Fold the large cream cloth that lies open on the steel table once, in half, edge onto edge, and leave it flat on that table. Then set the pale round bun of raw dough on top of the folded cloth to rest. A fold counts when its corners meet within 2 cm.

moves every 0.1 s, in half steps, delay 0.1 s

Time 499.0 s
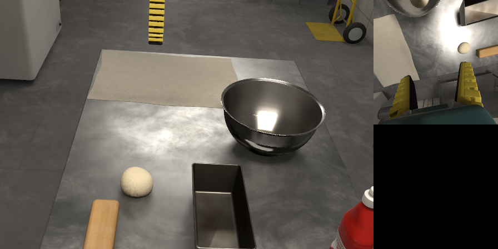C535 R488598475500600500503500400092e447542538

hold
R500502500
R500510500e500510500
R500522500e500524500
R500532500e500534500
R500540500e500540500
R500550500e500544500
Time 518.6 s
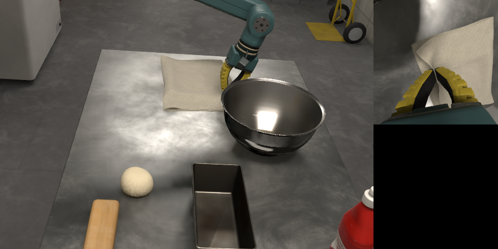C535 R542668534473596498404473495000e492582556

hold
hold
hold
hold
hold
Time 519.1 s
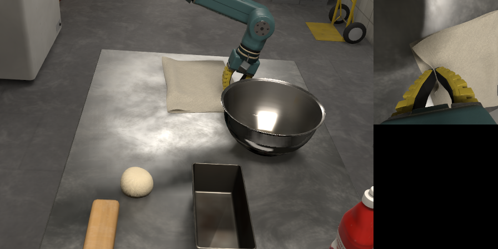C535 R543670534475597498403475495000e492585556

hold
R500500500500500500538
hold
hold
hold
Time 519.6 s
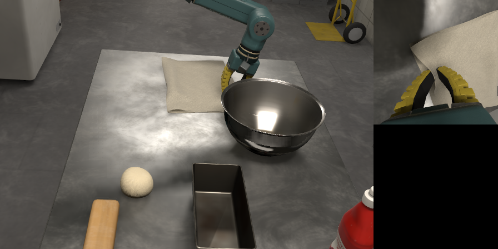C535 R543670534475597498403475495022e492585556

hold
hold
R500498500500500500509
R500482500
R502462498500500500523
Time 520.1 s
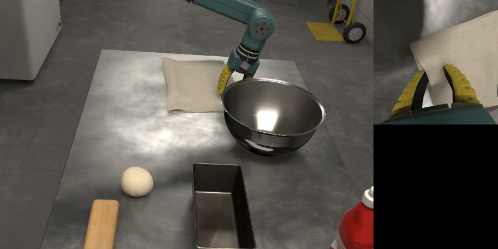C535 R543669534475597498403475495043e492585556

R498448500
R488442498500500500522e467520500
R462440495
R439438490500500500515
R423454485
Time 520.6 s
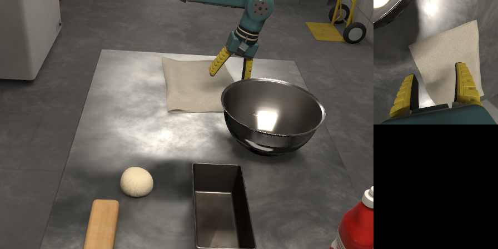C535 R537653533476597498403476495086e479592557

R425474479
R426486463498500500500
R422490448494502497504
R421494436493502495500
R423494426493500493500
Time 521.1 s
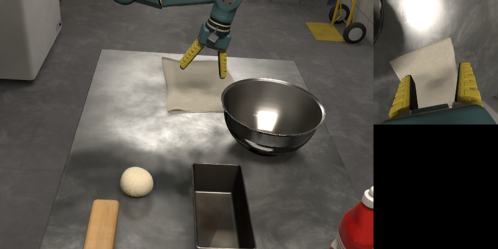C535 R518648524479598496402479496090e464600555

R424496418493500493500
R429498413491502492500
R438498411492502490500
R444498410491500492500
R453500414491500494500
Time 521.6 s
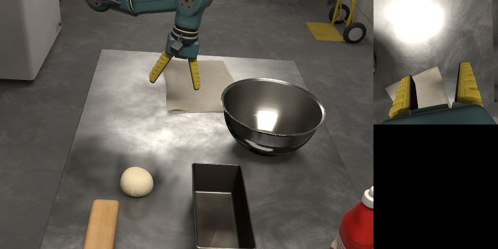C535 R499647501488599490401488498090e448605552

R463500416493500495500
R468500414495500495500
R468502412495500495500
R468504410493500495500
R471504407493500495500
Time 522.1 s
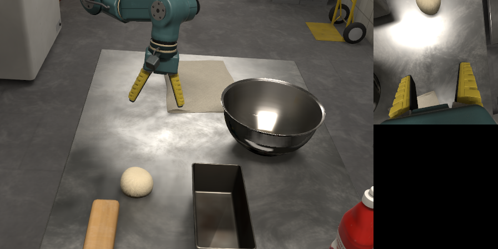C535 R489647478493599485400493498090e446605545

R476504404495502495500
R478504402495502495500
R482506401495500495500
R485508397
R492506393494500497500
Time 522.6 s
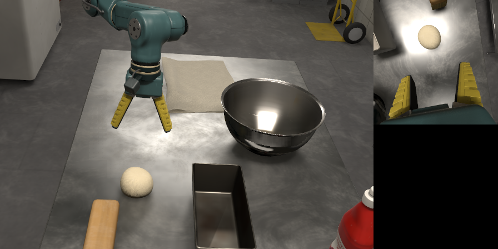C535 R482649452498598482400497499090e450601531

R497506398494500497500
R498506435496500497500
Re506448479
R502502500
hold
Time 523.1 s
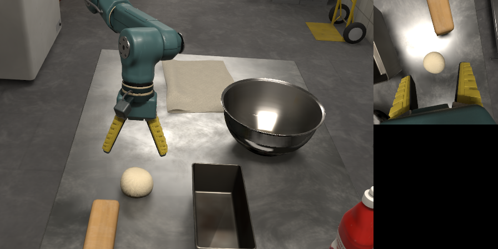C535 R480650435499598480400499500090e454593516

R503500496
R503520494
R502542488
R501558484
R501560484
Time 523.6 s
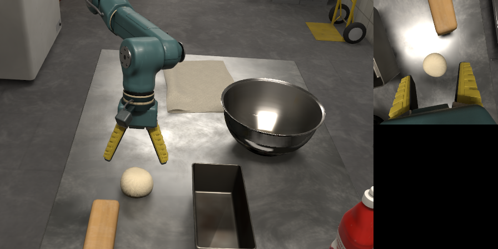C535 R481658432499598479400499500090e455592513

R500556488
R500552490
R502540490
R502528492
R501516496
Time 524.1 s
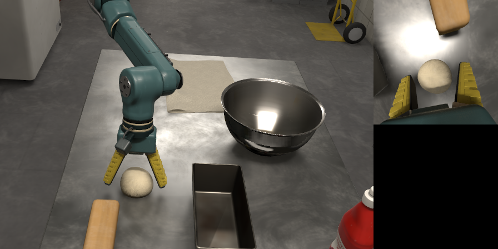C535 R481670429499598479400499500090e458590508

hold
hold
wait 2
R500500500500500500468
hold
hold
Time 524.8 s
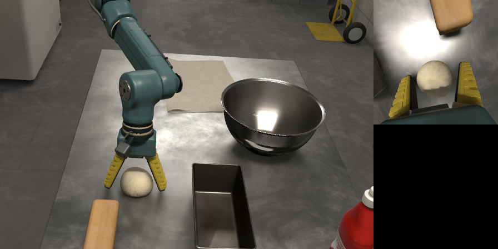C535 R481671429499598479400499500084e458590508

hold
hold
R500500500
hold
hold
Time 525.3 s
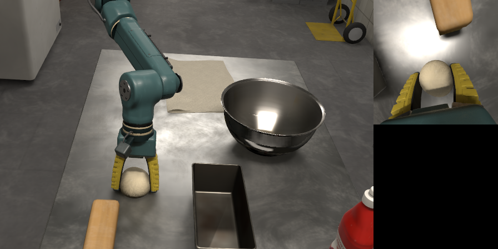C535 R481671429499598479400499500063e458590508

hold
R500482502
R501464504
R501450518
R500442535
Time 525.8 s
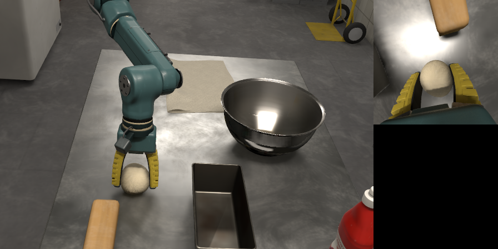C535 R481667430499598479400499500061e457591510

R499448559
R500460573
R506478585
R516490587
R525496590
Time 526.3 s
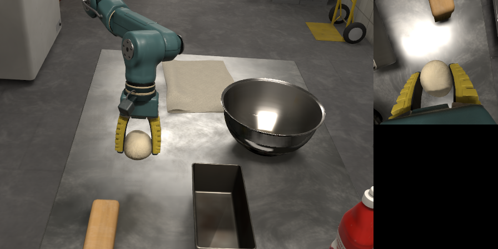C535 R482655446500598478400500499061e451600526

R533498594
R538498597
R544498598
R546500600
R544500600
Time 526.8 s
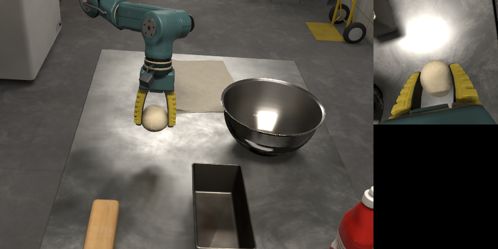C535 R491654471499598479400499500060e446606543

R540502599
R540502597
R538502599
R538502601
R537504603
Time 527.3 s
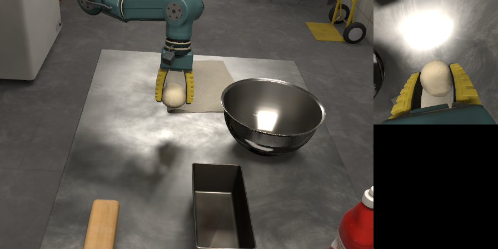C535 R502654498499598478400499500060e443609554

R539506603
R538506601
R536508599
R535508594
R534510590
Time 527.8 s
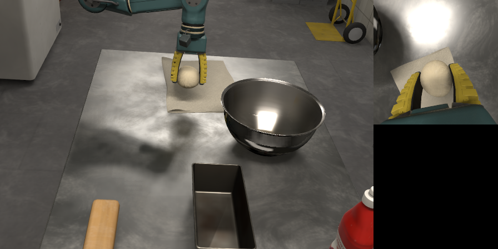C535 R513655527499598478400499500060e443609561

R529512581
R527518574
R524536566
R522550557
R513548537
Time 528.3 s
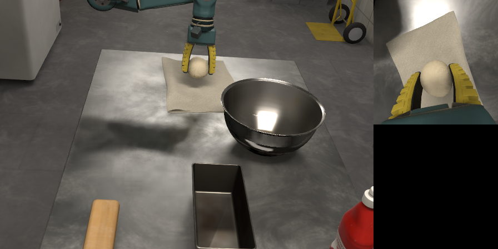C535 R519660546499598478400499500060e446610565

R507538518
R503530505
R502524502
R500514500
hold
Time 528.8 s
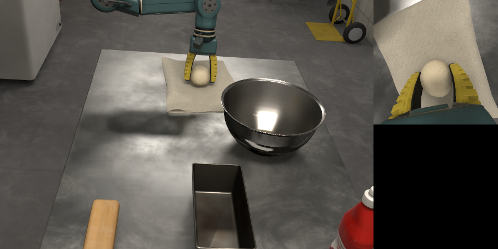C535 R521670551499598479400499500060e447611566

hold
R500498500
R500500500500500500532
hold
hold
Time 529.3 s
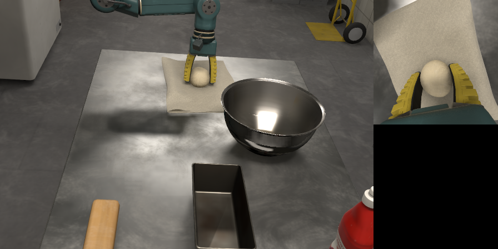C535 R521670551499598479400499500064e447611566

hold
hold
hold
R500496502
R500474508
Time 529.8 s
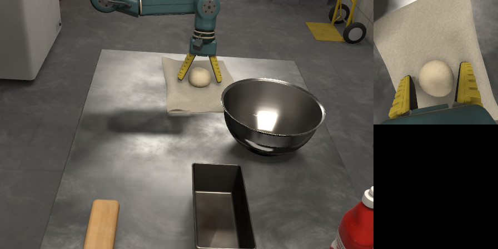C535 R521670551499598479400499500092e447611566

R501450515
R501436515
R496432509
R485424505
R475424501
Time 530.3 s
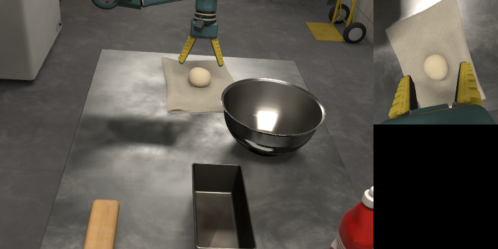C535 R521655554500598479400500499092e447609567

R480452498
R492484498
hold
hold
hold
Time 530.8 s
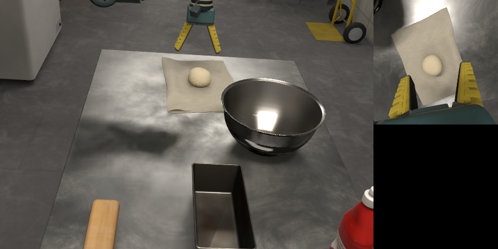C535 R518647554500598479400499500092e445607567

hold
hold
hold
hold
hold
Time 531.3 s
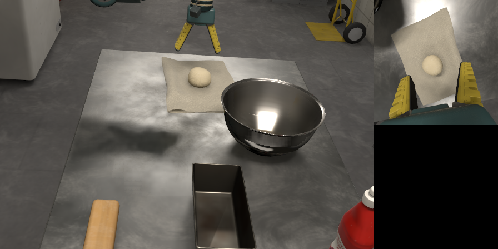C535 R518647554499598479400499500092e445607567

hold
hold
hold
hold
hold
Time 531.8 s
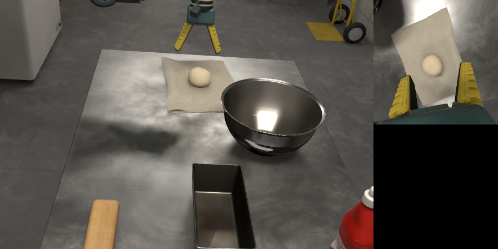C535 R518647554499598479400499500092e445607567

done
